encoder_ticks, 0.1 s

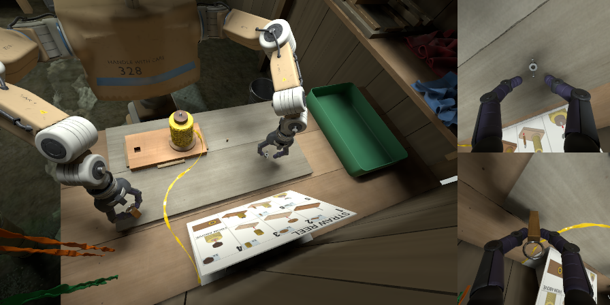R joints 121 16 -124 75 -57 25 30, 539 -191 893, 20 13 -97, -53 85 0, 13, tips 0 -15 146, 0 15 146. L joints 117 19 -135 58 -69 38 4, 519 329 865, 0 -1 -100, 56 83 0, 38, tips 0 27 146, 0 -28 147. Torso joints 391. Base. Camera 743 -82 1558, -36 33 -87, 42 89 16
3419,2233,635,2900,1395,2334,2394,13,0,-15,146,0,15,146,3375,2261,507,2705,1266,2483,2088,38,0,27,146,0,-28,147,391,0,0,2048

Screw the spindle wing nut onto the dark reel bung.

3419,2233,635,2900,1395,2334,2394,1,0,7,135,0,-17,129,3349,2267,517,2709,1282,2459,2102,19,0,18,146,0,-18,146,391,0,0,2048
